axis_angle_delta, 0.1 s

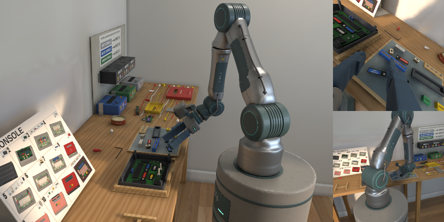R 293 -331 45, 80 -2 -59, 3 -100 9, 56. Base. Camera 590 947 660, -21 -91 -35, -98 21 4

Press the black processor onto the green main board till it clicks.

position: -0.1 -0.3 -0.6; rotation: 0.11 0.02 0.99 0.1
